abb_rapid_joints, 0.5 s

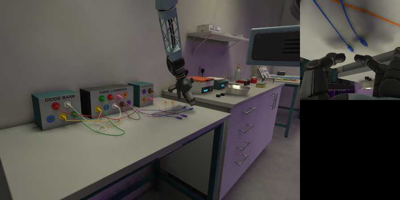R joints -10 67 -37 106 -155 -25 -173, 580 -306 45, -22 -36 -90, 77 -64 7, 23, tips 0 -24 158, 30 125 157, 0 22 160, -30 124 158. Torso joints 709. Camera 68 702 330, 62 -74 -24, -76 -65 2
MoveAbsJ [-9.6,66.8,-36.8,105.8,-155.3,-24.6,-172.9], vmax, fine, tool0;
g_MoveTo 23.0;
Set_thumb [0.0,-24.4,158.3];
Set_index [30.3,124.8,156.8];
Set_middle [0.0,21.9,159.8];
Set_ring [-30.3,123.7,158.0];
Set_torso [708.6];

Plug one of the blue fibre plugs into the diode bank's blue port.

MoveAbsJ [-7.5,68.2,-34.6,104.8,-157.6,-21.8,-172.6], vmax, fine, tool0;
g_MoveTo 22.9;
Set_thumb [0.0,-24.8,158.2];
Set_index [30.3,124.3,157.8];
Set_middle [0.0,21.7,159.8];
Set_ring [-30.3,125.1,157.3];
Set_torso [709.5];
